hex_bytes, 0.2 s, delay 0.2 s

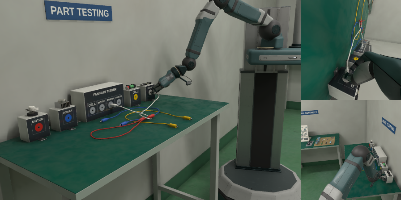R 9 295 1417, -67 61 43, -52 3 -85, 0, tips 23 38 124, 16 59 125, 7 45 63. Base. Camera 1148, -1 24 97, 100 3 0

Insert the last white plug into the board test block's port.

7FA801803800807801FFF7F67F480D800800800800800800800800800
